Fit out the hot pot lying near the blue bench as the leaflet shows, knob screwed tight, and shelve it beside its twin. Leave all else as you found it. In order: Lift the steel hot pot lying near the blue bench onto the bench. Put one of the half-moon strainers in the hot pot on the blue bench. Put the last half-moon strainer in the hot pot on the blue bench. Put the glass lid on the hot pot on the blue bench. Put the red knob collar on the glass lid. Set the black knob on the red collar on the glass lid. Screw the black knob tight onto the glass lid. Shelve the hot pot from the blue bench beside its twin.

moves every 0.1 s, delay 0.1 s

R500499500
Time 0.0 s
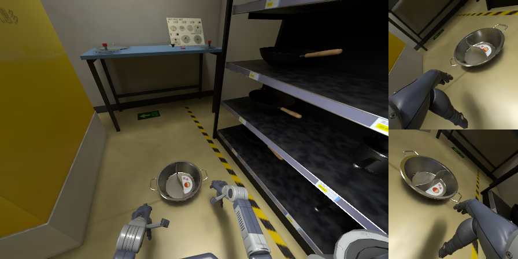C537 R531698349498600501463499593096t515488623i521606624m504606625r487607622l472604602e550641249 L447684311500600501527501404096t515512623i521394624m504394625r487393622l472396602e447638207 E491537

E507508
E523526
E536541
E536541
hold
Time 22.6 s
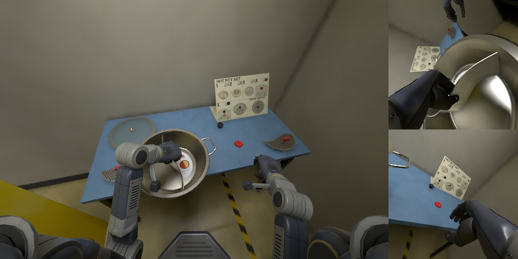C547 R567639317506594533517466592030t515524625i521570625m504569625r488570622l472572609e541629206 L475634325484594530411500454000t516459624i521445626m505449625r487453621l473450609e448637246 E500547

B517503501
B513502500
B509502500
hold
hold
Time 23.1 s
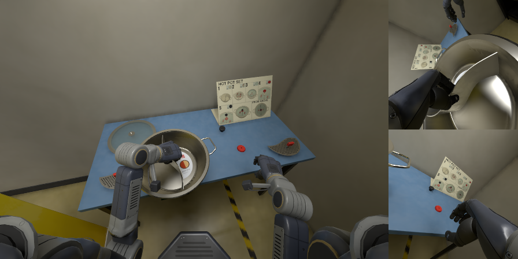C547 R567639317506594533517466592030t515524625i521570625m504569625r488570622l472572609e541629206 L475634324484594530411500454000t516459624i521445626m505449625r487453621l473450609e447637246 E500547

hold
hold
hold
hold
hold
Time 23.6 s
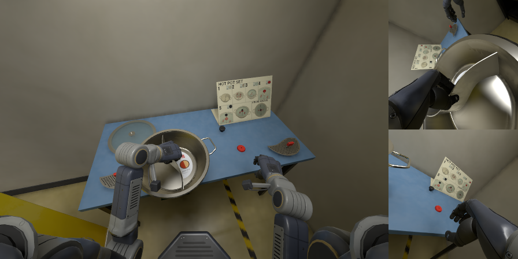C547 R567639318506594534517466592030t515524625i521570625m504569625r488570622l472572609e541629207 L475634325484594530411500454000t516459624i521445626m505449625r487453621l473450609e447637246 E500547

hold
hold
L502500506500501500500
L505504516500502500500
L509509529500503500500
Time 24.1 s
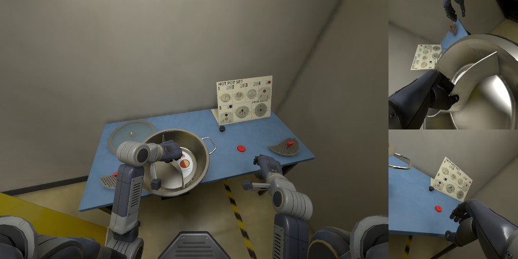C547 R567639318506594534517466592030t515524625i521570625m504569625r488570622l472572609e541629207 L476635329485594530410499456000t516459624i521445626m505449625r487453621l473450609e448637249 E500547

L513514541500505500500
L515517549500506500500
L516519552501506500500
L516519550501506499500
L514520544501505499500
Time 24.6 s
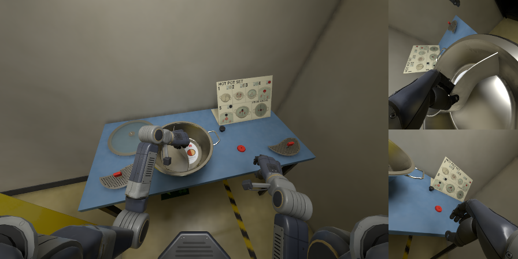C547 R567639317506594534517466592030t515524625i521570625m504569625r488570622l472572609e541629206 L484647355488594530406499465000t516459624i521445626m505449625r487453621l473450609e450632267 E500547

L509522532501504500500
L505524518
L503523507
L501521500
L500516498
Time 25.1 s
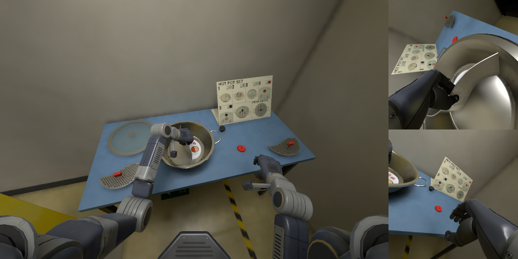C547 R567639317506594534517466592030t515524625i521570625m504569625r488570622l472572609e541629206 L487661365489594531405499469000t516459624i521445626m505449625r487453621l473450609e451630272 E500547

L499510499
L499507499
L499508498
L499508498499501500500
hold
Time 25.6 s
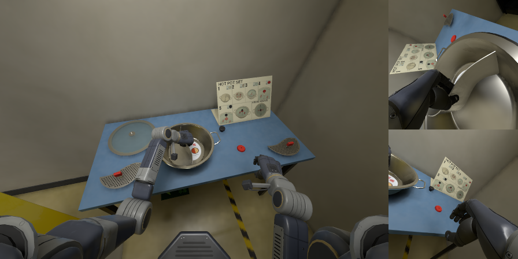C547 R567639318506594534517466592030t515524625i521570625m504569625r488570622l472572609e541629207 L487663367490594533405500469000t516459624i521445625m505449625r487453621l473450609e451630272 E500547

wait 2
L499509497t495488495i500508497m500502499r501502499
Lt501500500i500501500m500501500r500501500
L498508497t500501500i500499500m500498500r500499500l500498500
L498506497t500502500i500498500m500497500r500497500l500497500
Lt500503500i500497500m500496500r500497499l500495500
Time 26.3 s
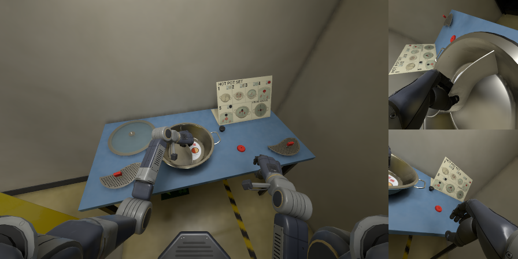C547 R567639318506594534517466592030t515524625i521570625m504569625r488570622l472572609e541629207 L487664366490594532405500469001t516461624i521443626m505447625r487451621l473449609e450630272 E500547

L499499497t500508500i500493499m500491500r500489500l500488500
L500494498t500511500i500486499m500487500r500484501l500484500
L500488498i500491500r500487501l500489500
L500479499i500497500r500492500l500493500
L498471499500499500500t500503500i500501500m499497500r500495500l500496500
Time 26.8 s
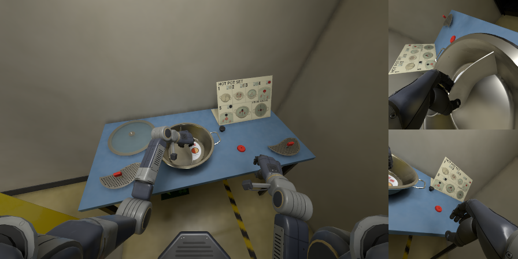C547 R567639318506594534517466592030t515524625i521570625m504569625r488570622l472572609e541629207 L487661365489594532405500469025t515472624i521431625m505433625r487435622l473432609e451630272 E500547

L491469495500495500500t500503500i500499500r500496500
L482471489501491499500l500498500
L470478481501484498500m500499500
L460485475502479498500
L454490472502475498500
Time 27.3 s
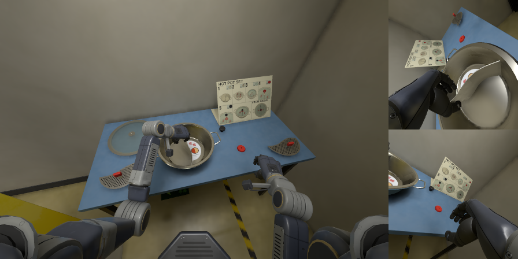C547 R567639318506594534517466592030t515524625i521570625m504569625r488570622l472572609e541629207 L476646360485594531412502452029t515475624i521431625m504431625r487430622l473428609e449633264 E500547

L451492471502473498500
L450493471502473498500
L449494471502473498500
L449497470502473498500
L449500470502473498500
